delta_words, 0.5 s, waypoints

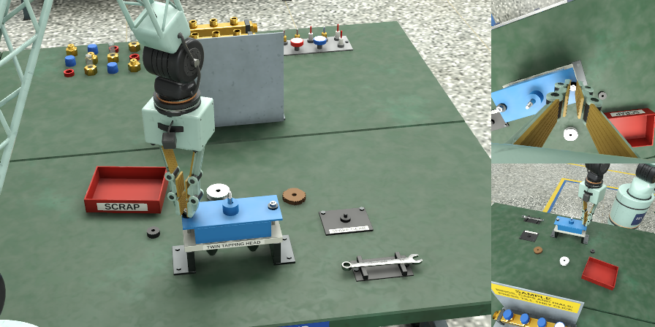R -152 981 1288, 0 100 0, -95 0 32, 12. Base. Camera 1137, -2 57 82, 100 3 0

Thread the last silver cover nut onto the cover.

R left 1 up 2 away 2 cw 3 open 11 B500500500
